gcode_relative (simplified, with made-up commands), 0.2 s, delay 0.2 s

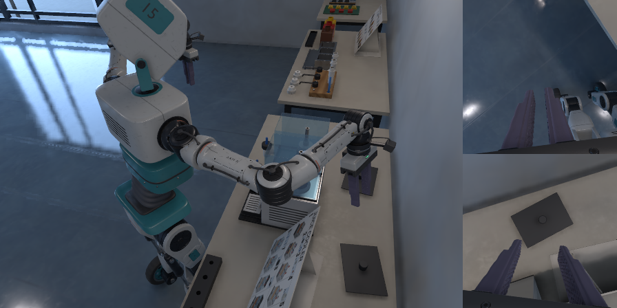R 399 -636 1039, 1 -24 -97, -100 -8 1, 56. L 420 299 1100, 0 -1 -100, 0 -100 1, 16. Base. Camera -328 -938 1809, 47 61 -63, 76 -65 -6

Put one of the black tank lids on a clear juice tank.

T1 G91 G1 X-2.0 Y-15.3 Z-45.8 A-1.2 B-0.1 C-1.6 S56.2
